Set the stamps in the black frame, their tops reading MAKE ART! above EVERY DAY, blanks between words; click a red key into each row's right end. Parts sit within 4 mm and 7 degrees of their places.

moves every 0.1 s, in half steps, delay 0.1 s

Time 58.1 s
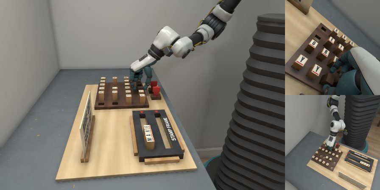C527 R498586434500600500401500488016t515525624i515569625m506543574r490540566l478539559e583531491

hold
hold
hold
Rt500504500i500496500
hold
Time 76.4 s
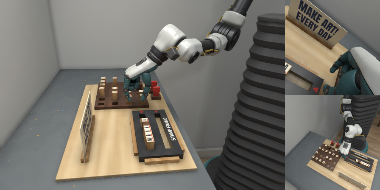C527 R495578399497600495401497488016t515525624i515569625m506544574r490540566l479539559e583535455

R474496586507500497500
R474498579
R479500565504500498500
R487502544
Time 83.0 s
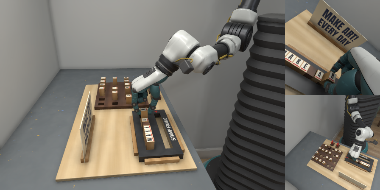C527 R502581379500600500401500487007t516532624i515562625m507545563r490543556l478542551e587532436

hold
R502496501
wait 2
R506500502500500507500
R506504502499498512500
R509512501
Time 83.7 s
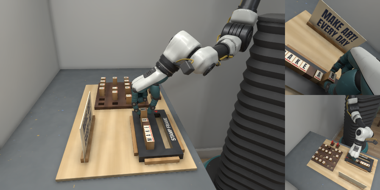C527 R502581380497600500401497487007t516532624i515562625m507545563r490543556l478542551e588533436

R504514501
R503518499
R501518498
R502510497
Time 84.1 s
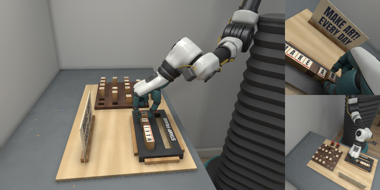C527 R502585380495600500401495487007t516532624i515562625m507545563r490543556l478542551e589533437

R504504493
R504498493499500502500
R503498495
hold
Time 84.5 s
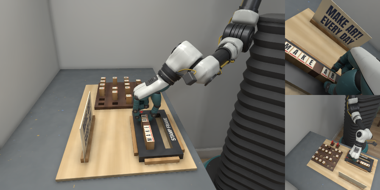C527 R503587378495600499401495487007t516532624i515562625m507545563r490543556l478542551e589533436

hold
hold
Rt500505499i500495499
Rt501500500i500499500
Rt500498500i500502500
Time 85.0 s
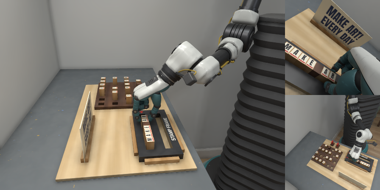C527 R503587378495600499401495487007t516531624i515562625m507545563r490543556l478542551e589533436

Rt500496500i500504500
Rt500496500i500504500
Ri500503500m500500501r500500501l500500501
Rt500498500i500502500m500499505r500499502l501498503
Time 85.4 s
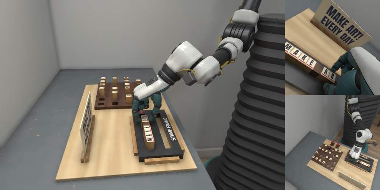C527 R503587378495600499401495487013t516527624i515566625m507545563r490543556l478542551e589533436

Ri500502500m500498507r500498506l500499503
R502490501t499499500m500498508r500499504l501498505
R502480501m500500505l500499503
R502468501m499501504r500500502
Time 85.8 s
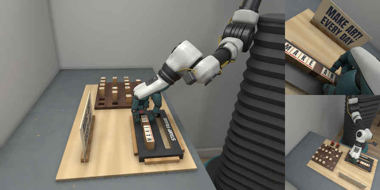C527 R502586378495600499401495487015t515526624i515569625m507543571r490541561l479540556e589533436

R501460506t500499500m499500502l500500502
R498462518m500500502r500500502
R493472536501500498500r500500502
R485484559r500500502l500500502
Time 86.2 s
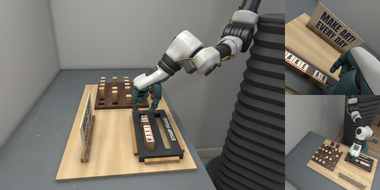C527 R502579381495600499401495487016t515525624i515569625m506543574r490541563l478539558e589534437

R479492579501500498500r500500502
R475496592l501500501
R474496593499502497500
R473496595
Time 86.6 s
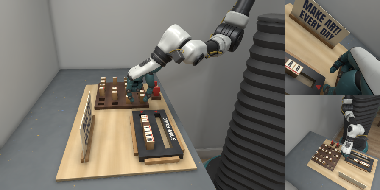C527 R497578398496600500401496487016t515525624i515569625m507543574r490541565l479539559e586536450

R474496593499500497500r500499501
R474496593501500498500
R474496593501500498500
R474496593501500498500
